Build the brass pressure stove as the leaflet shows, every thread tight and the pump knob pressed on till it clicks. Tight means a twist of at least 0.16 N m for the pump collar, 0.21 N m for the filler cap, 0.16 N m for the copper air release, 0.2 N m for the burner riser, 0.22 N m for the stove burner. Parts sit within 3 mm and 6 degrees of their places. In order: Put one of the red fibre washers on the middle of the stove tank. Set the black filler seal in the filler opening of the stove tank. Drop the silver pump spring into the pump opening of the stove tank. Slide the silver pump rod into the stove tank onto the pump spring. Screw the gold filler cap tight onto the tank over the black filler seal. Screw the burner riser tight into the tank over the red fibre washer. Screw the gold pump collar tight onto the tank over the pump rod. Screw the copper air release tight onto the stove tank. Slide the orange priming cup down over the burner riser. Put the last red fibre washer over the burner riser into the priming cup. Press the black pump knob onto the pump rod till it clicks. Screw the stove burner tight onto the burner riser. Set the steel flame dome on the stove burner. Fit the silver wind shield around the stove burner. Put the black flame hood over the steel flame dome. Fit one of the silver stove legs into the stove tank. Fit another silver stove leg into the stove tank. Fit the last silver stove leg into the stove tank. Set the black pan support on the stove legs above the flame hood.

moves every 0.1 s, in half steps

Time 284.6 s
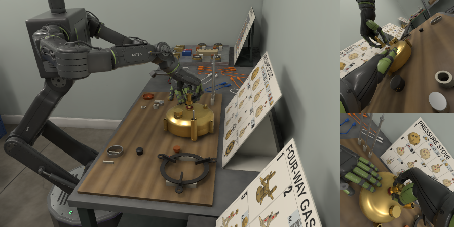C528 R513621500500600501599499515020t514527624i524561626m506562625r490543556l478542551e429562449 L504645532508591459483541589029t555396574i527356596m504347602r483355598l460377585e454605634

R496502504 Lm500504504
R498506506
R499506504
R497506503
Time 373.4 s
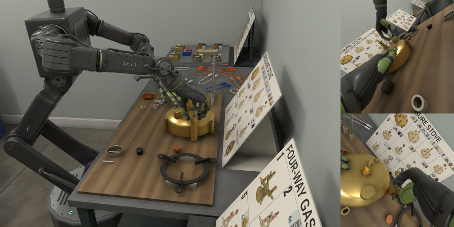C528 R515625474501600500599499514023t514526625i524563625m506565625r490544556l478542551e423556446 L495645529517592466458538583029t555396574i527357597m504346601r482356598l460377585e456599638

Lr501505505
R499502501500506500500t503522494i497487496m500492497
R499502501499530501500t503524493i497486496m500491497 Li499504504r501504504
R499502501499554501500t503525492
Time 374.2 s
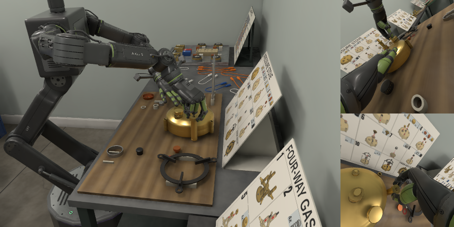C528 R515625474500600500581500441023t513527624i524564626m506566625r490544556l478542551e429554450 L495645529517592466458538583030t555396574i527357597m504346601r482356598l460377585e456599638

R500502503499600501500e567490551 Lr501504505
R497502503499598501500 Lm501520518
R497500503499598501500 Li499503504
R497502503499600501500 Lm501521518
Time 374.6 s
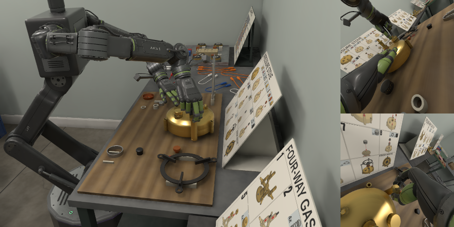C528 R516625474501600500522500402023t514527624i524564626m506566625r490544556l478542551e443554461 L495645529517592466458538583030t555396574i527357597m504346601r483355598l460377585e456599638

R497502503499598501500e559512569 Lr501504504
R499500504500598500500
R499500504500598500500 Li500503503m501521518
R499500504501594501500
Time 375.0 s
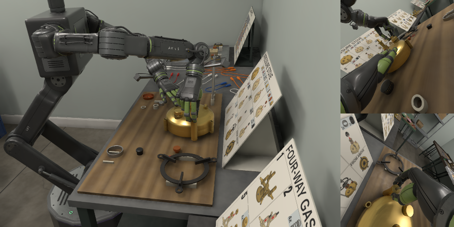C528 R517625474501600499460500408023t514527624i524564626m506566625r490544556l478542551e455558476 L495645529517592466459538583030t555396574i527357597m504346601r483356598l460377585e456599638

R498500506501584501500 Lm501522519
R498500506500554500500
hold
hold
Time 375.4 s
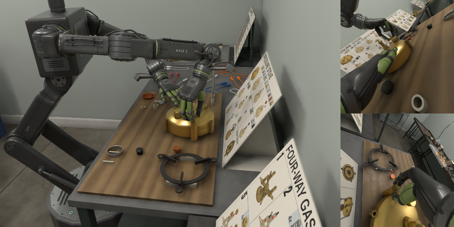C528 R517625473500600499427500431023t515527624i524565626m506565625r490544556l478542551e460563485 L495645529517592466459538583029t555396574i527357597m504346601r483356598l460377585e456599638

Li499502503
Rt502518495i498488496m500492497 Lr500503503
R499502504501494501500t501506499i499496499m500497499 Li499502502
R499502501501484501500t500499500i500501500m500501500 Li499505505m501523520
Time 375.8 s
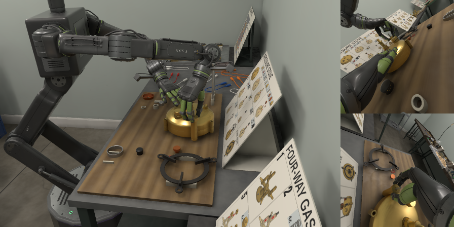C528 R517625473499600500429499429025t516526624i524565626m506566625r490544556l478542551e460563485 L495645529517592466459538583030t555396574i527356597m504346601r482355597l460377585e456599638

R499502501500454500500t500497500i500503500m500503500e481476461
R499502501500422500500t499495500i500505500m500505500 Li500502502
R497498500500404500500t499493500i500508499m500508500r500498504l501498503
R499496499500396500500t500496500i500506499m500505500l500499503
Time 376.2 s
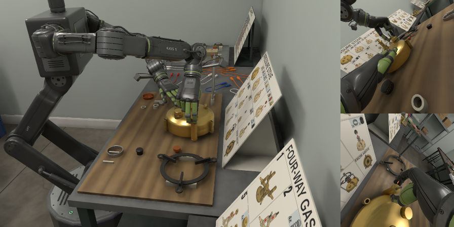C528 R516625474500600499480499402038t515520624i524573625m506573625r490542558l478541553e453557474 L495645529517592466459538583030t555396574i527357597m504346601r482355598l460377585e456599638

R499498501500392500500t500499500i500502500m500502501r500498507l500498505e442476427 Lm501524520
R499498501500392500500m500499500r500499504l500499503
R499498501501392499500i500499500r500500504e429486432 Lm501524521
R499498501503392500500r500500502l501500502
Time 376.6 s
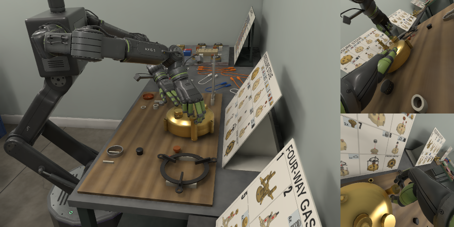C528 R515625474500600500558499418038t515520624i524573625m506573625r490541563l478540556e439553458 L495645529517592466459538583030t555396574i527357597m504346601r482355597l460377585e456599638

R499498501501394501500r500500502 Lm501525521
R499498501500392500500r500500502l500500502 Lm501524520
R501498501501402499500e446510465
R500498500501420499500r500499501l500500501 Lm501525520
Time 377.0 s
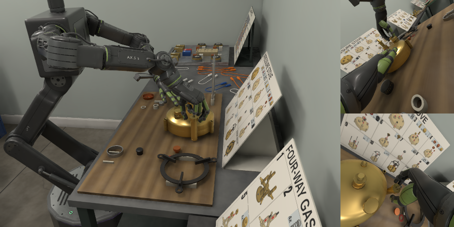C528 R515625474500600500598500480038t515520624i524573625m506573625r490541566l478540559e426555448 L495645529517592466458538582030t555396574i527357597m504346601r482356598l460377585e456599638

R501498499501430499500 Lm501525521
R500498500501432499500
R501496499501434499500
R501498499500436500500 Lm501526521
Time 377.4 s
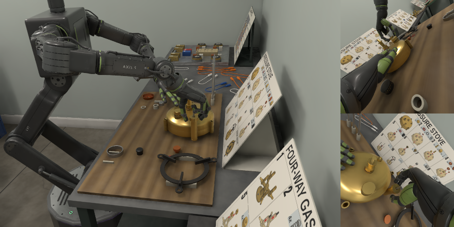C528 R515625473500600500596500529038t515520624i524573625m506573625r490540566l479540559e422557446 L495645529517592466459538583030t555396574i527357597m504346601r482356598l460377585e456599638

R501498501500434500500e513536503
R500498503500428500500e522550511 Le509488487
R499500501500422500500e535550521 Lm501526521
R499500501500414500500
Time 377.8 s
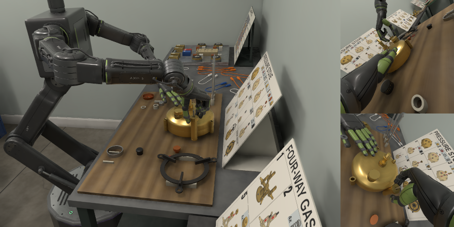C528 R515625473500600500567500574038t515520624i524573625m506573625r490540566l479540559e427566448 L495645529517592466459538582030t555396574i527357597m504346601r482356598l460377585e456599639

R499500501500406500500 Lr501502503
R500498503501418499500 Lm501527521
R500498503500454500500
R499498501497486500500 Li499502501r500502502
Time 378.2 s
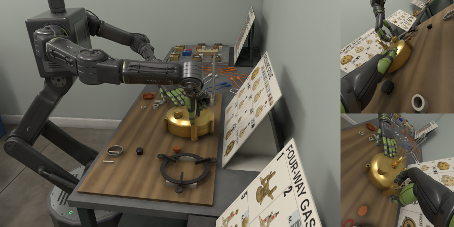C528 R515625473500600501527499596038t515520624i524573625m506573625r490540566l479540559e440570458 L495645529517592465459539582029t555396574i527357597m505346601r483355598l460377585e456599639

Lr500501502
hold
R500498500500500500500 Li500500501
Rt500504500i500497500m500497500 Lr500501502
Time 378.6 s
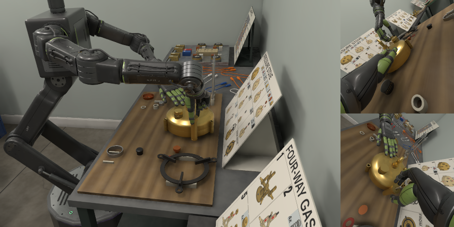C528 R515625472500600501526499596038t515520624i524573625m506573625r490540566l479540559e440570458 L495645529517592466459538582030t555396574i526357597m504346601r483355598l460377585e456599639

Rt500512500i500488500m500489500 Lr500501501
Rt500512500m500489500 Li500502502
Rt500504499i500499500m500499500 Lr500502502
R497500500t501511496i499498498m500498498r500501498l500500499 Lr499501501
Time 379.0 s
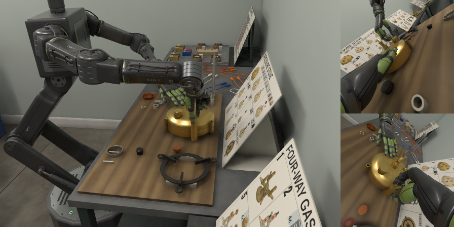C528 R515625472500600501526499596026t515526625i524566626m506566626r490540566l479540559e440570458 L495645529517592465459539582029t555396574i526357597m505347602r483356599l460377585e456599639

Rt502520493i498494497m500494496r500500497l501500497 Lm500527521
R499498501500502500500t502521493i498491497m500491496
R500498503500534500500t502521493i499489497m500489496r500500497l501501498 Lr499500500
R500498503500572500500i499489497r500500497l500500498 Lr500500499
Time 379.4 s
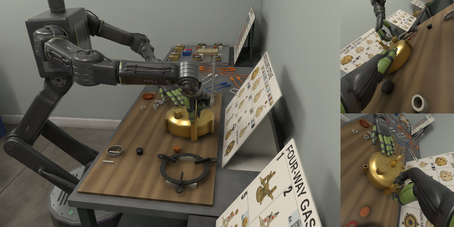C528 R515625472500600500536500593024t515528624i524567625m506567624r491540563l479540556e437570456 L495645529517592465459539582029t555396574i526357597m504347602r482356599l460377585e456599639

R499496501500590500500l500500498e426480445
R499498501500586500500r500500497l500500498 Lr500500499
R499498501500582500500 Li501501502m501527521
R499498501500576500500r500501497l500501498e465476479 Lr500500498
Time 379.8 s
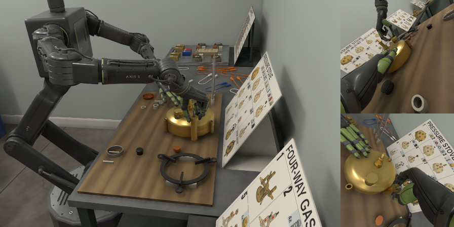C528 R514625473500600500588500548023t515528624i524566625m506567625r491540559l479540554e424566446 L495645529517592466459539583029t555396574i527357597m504347602r482356599l460377585e456599639

R499498501500572500500 Li501501501m501526521r500500497
R501498501500570500500 Lr500499496
R501498501500570500500r499501499l500501498e497484500 Lr499498495
R500498500500572500500 Lr500499497
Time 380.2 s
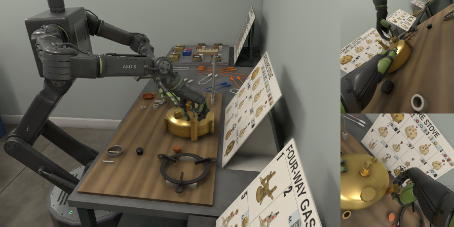C528 R514625474500600500600500499023t515528624i524566625m506567625r490541557l478541551e422562445 L495645529517592466458538583030t555396574i527356597m504346601r482354594l460377585e456599638

R500498500499576499500 Lr500499501
R500498500500586500500t504520493r500501499 Lr500501503
R500498500500598500500e553494531
R500498500500608500500 Lr500502502
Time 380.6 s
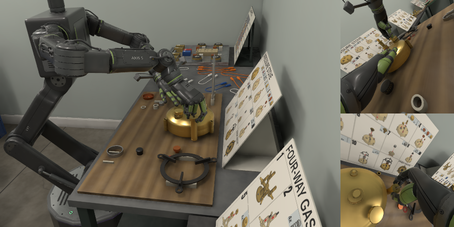C528 R515625474500600500578500437023t516528624i524566625m506566625r490542556l478542551e429561449 L495645529517592466458538582030t555396574i527356596m504346601r482355596l460377585e456599638

R500496500500612500500e580496558
R500496500499610501500 Lr500501502
R500496500499612501500t501521494m499491497r500501500e579506573 Li500501502
R500496500500612500500
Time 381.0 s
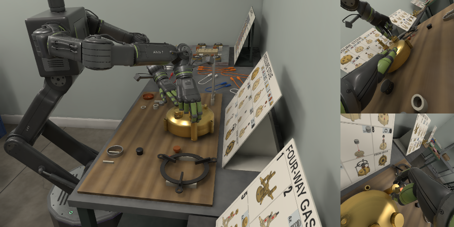C528 R516625474500600500507500400023t516527624i524565625m506565625r490543556l478542551e444561462 L495645529517592466458538583030t555396574i527356597m505346601r482355597l460377585e456599638

R500498500500610500500
R497498500499606501500e559518582 Li500501501r501500500
R497496500501596501500
R497496500500582500500
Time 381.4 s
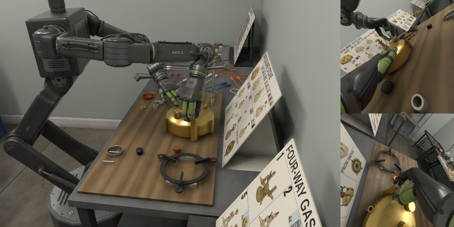C528 R516625473500600500437500422023t515527624i524565625m505565625r490543556l478542551e456565478 L495645529517592465459538582030t555396574i527356596m505346601r483354597l460377585e456599639

R497498500500548500500 Li499500500
R497498500500516500500
Li499501500m499528523r500501501
Li500501500
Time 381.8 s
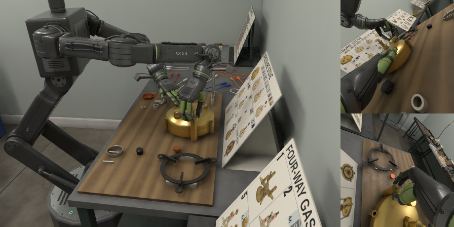C528 R516625473500600500427500432023t515527624i524565625m505565625r490543556l478542551e459567484 L495645529517592466459538583030t555396574i526356596m505345601r483354597l460377585e456599639

R499498501500498500500t502516496i499494499m500494498 Li500502502
R499498501500494500500t500505499i500498499m500498499 Li500503503r500502501
R499498501500480500500t500499500i500501500m500501500
R500498500500450500500t500497500i500503500m500503500 Lr500501502
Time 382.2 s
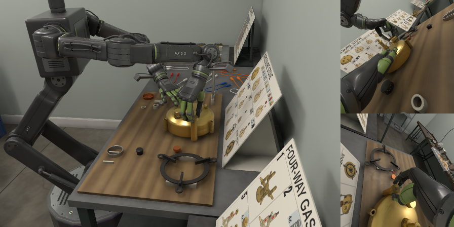C528 R516625474500600500435500424027t516525624i525567625m505567625r490543556l478542551e458566483 L495645529517592465459538583029t555396574i526357597m504346601r483355597l460377585e456599639

R500498500500424500500t499494500i500505500m500505500e465480437 Li500503503m500529522r499500501
R500500500500408500500t499494500i500506500m500507500r500500503l500499501 Lr500501502
R499498501500398500500t500497500i499504500m501504500r500499504l500498505 Li500503503m500529522
R499498501500392500500r500496505l500498504e440480426 Lr500501500
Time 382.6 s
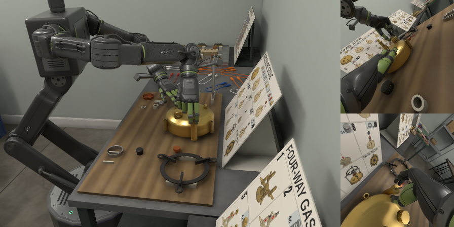C528 R516625474500600499500499400038t515520624i524573625m506573625r490542559l478540554e449562468 L495645529517592465459539583029t555396574i526358597m504347602r482355598l460377585e456599638

R499498501500390500500r500498505l501499506 Li500502503r500500499
R499498501500392500500r500500504 Lr500501500
R499500501501392499500r500501503l501500504e423494436 Lm501528522
R500498503503392500500r500500502l500500502 Li501501501r500500501
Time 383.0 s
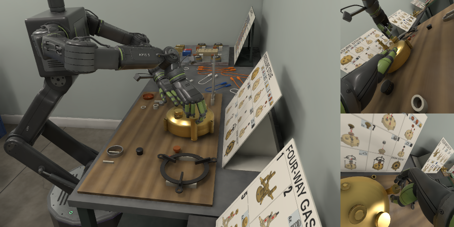C528 R515626474500600499573499431038t515520624i523573625m506573625r490541565l479539559e434560453 L495645529517592465459539582029t555396574i526358598m504347602r482356597l460377585e456599638

R500498503501392501500 Li501500501r500499500
R501496501501404499500r500499501e447502469 Lm501528522r500500501
R500498500501418499500
R500498500501426499500
